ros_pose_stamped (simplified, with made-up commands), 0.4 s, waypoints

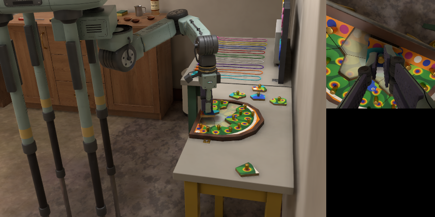R 562 -87 58, 1 0 -100, -13 99 0, 10. Base. Camera 447 -1404 707, -4 90 -44, 100 2 -5
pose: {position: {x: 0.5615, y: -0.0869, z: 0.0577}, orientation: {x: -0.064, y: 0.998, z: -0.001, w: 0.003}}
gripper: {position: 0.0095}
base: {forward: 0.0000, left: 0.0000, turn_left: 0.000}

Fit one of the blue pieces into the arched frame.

pose: {position: {x: 0.5613, y: -0.0872, z: 0.0510}, orientation: {x: -0.064, y: 0.998, z: -0.001, w: 0.002}}
gripper: {position: 0.0000}
base: {forward: -0.0001, left: 0.0000, turn_left: 0.000}
